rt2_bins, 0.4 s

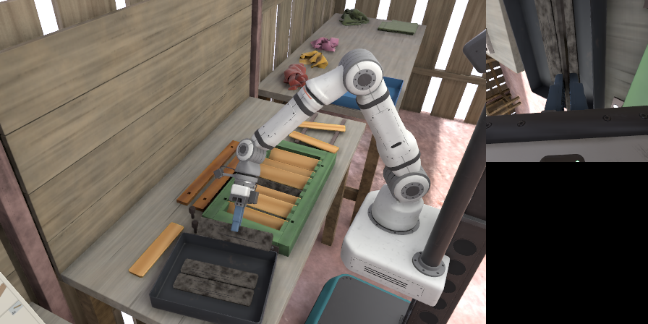R 437 387 917, -16 63 -76, 18 -74 -65, 7. Base. Camera 13 1078 1733, 41 -70 -58, -86 -52 2

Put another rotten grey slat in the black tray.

0 121 201 121 126 127 135 255 128 128 128
